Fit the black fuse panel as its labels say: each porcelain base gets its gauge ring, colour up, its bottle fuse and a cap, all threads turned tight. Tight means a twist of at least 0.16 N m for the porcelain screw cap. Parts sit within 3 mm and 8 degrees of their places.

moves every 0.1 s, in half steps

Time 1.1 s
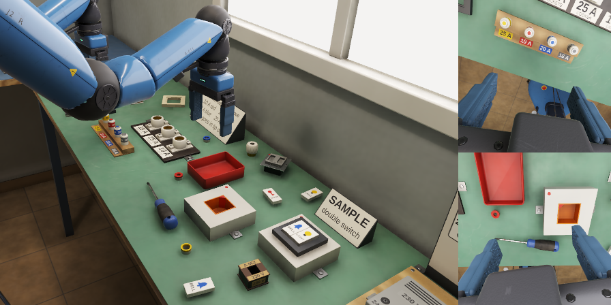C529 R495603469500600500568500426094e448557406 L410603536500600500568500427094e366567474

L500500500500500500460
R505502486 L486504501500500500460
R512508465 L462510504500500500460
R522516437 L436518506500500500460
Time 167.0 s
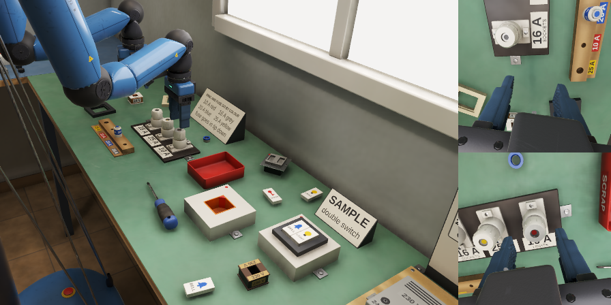C529 R471631527500600500553500415054e430575458 L432619567500600500406500466054e364579530

R500542500
R500538502
R500526500
R500516500
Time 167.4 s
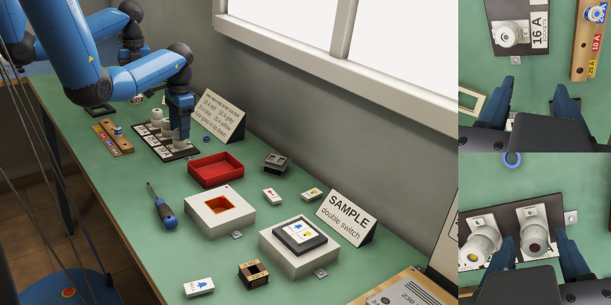C529 R471639527500600500553500415054e431575459 L432619567500600500406500466054e364579530

hold
R500502500
R500500500500500500460
R500500500500500500460
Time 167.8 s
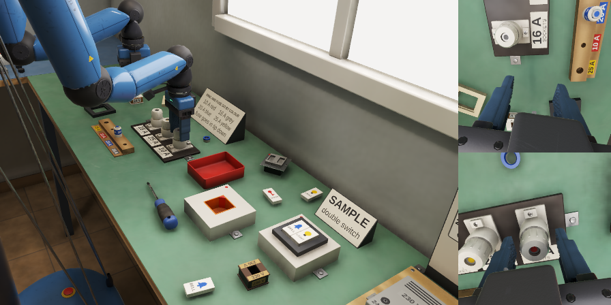C529 R471640527500600500553500415054e431575459 L432619567500600500406500466054e364579530

R500498500500500500460
hold
R500500500500500500460
hold
hold
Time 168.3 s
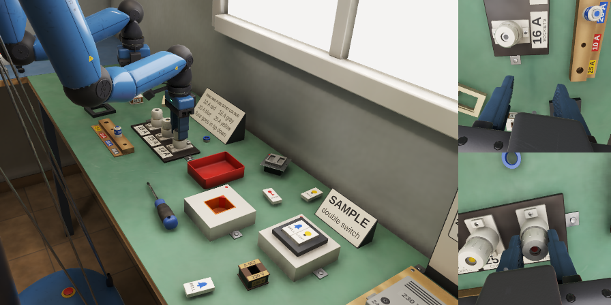C529 R471640527500600500553500415034e431575459 L432619567500600500406500466054e364579530

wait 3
R500500498
hold
hold
R500500498500512500500
R500500498500526500500
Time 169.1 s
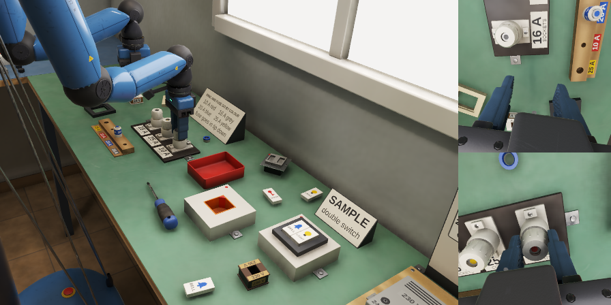C529 R471640527500600500547500412034e431575459 L432619567500600500406500466054e364579530

R500500498500532500500
R500500498500530500500
R500500498500518500500
hold
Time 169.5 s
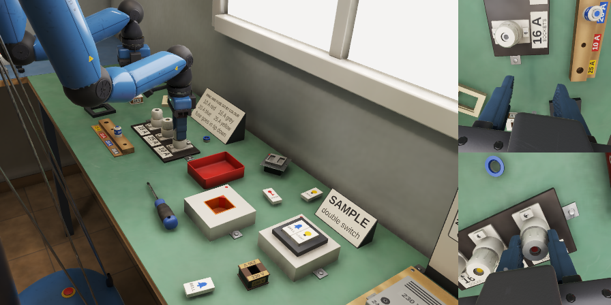C529 R471640527500600500531500405034e431575459 L432619567500600500406500466054e364579530

R500500498500502500500
hold
R500500498500504500500
R500500498500522500500
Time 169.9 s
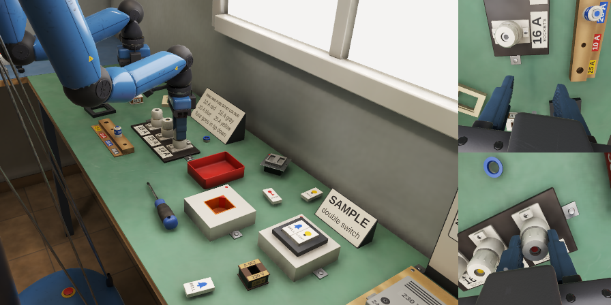C529 R471640527500600500527500404034e431575459 L432619567500600500406500466054e364579530

R500500498500544500500
R500500500500554500500
R500500500500554500500
R500500500500554500500
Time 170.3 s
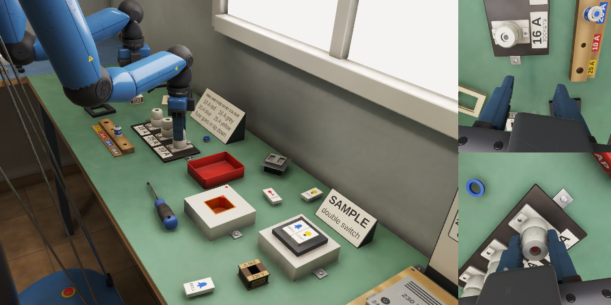C529 R471640527500600500488500401034e431575459 L432619567500600500406500466054e364579530

R500500500500554500500
R500500500500554500500
R500500500500552500500
R500500500500482500500
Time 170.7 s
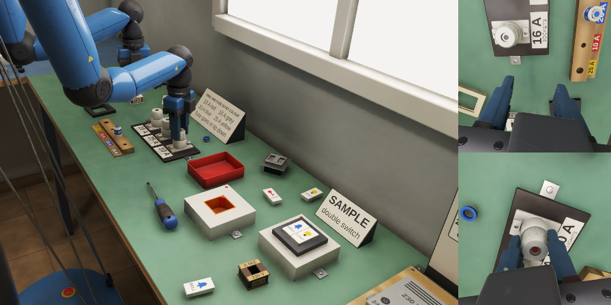C529 R471640527500600500457500410034e431575459 L432619567500600500406500466054e364579530

hold
R500500500500484500500
hold
hold
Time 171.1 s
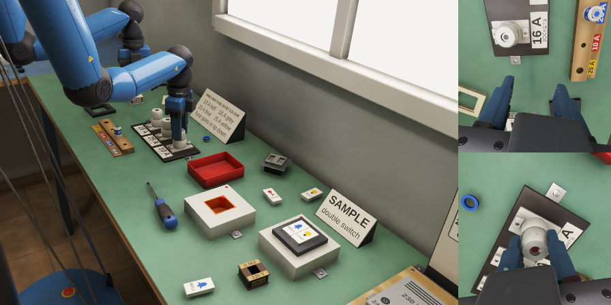C529 R471640527500600500470500404034e431575459 L432619567500600500406500466054e364579530

R500500500500516500500
R500500500500530500500
R500500500500524500500
hold
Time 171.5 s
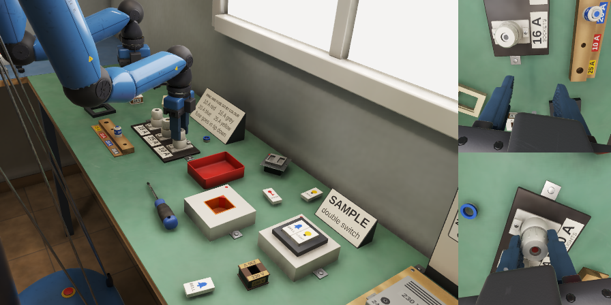C529 R471640527500600500457500410034e431575459 L432619567500600500406500466054e364579530

hold
R500500500500516500500
R500500500500528500500
R500500500500520500500
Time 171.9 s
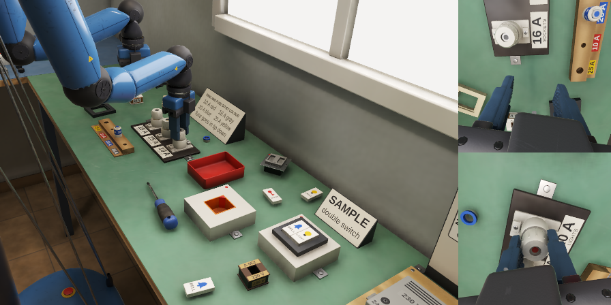C529 R471640527500600500448500415034e431575459 L432619567500600500406500466054e364579530

hold
hold
R500500500500504500519
hold
hold
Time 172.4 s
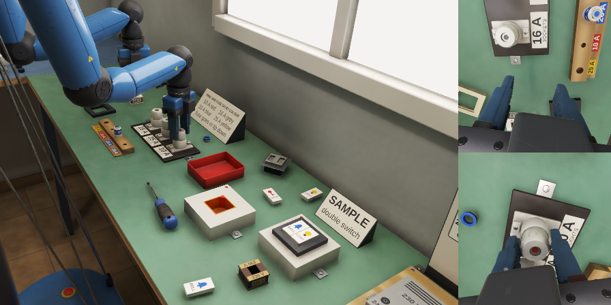C529 R471640527500600500447500415049e430575459 L432619567500600500406500466054e364579530

hold
hold
hold
R500472500500498500500
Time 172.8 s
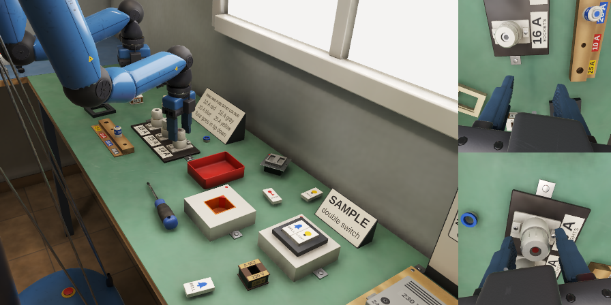C529 R471640527500600500446500416053e431575459 L432619567500600500406500466054e364579530

R500444498500488500500
R499424490500450500500
R500416474500412500500
R501436446500396500500
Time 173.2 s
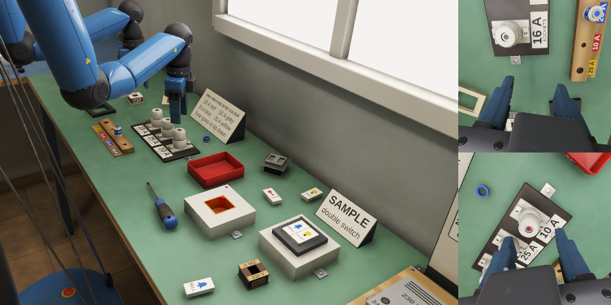C529 R471623523500600501490501401053e430576456 L432620567500600500406500466054e364579530

R501464422498396500500
R501484424498416500500
R500494440500442500500
R500500466500470500500
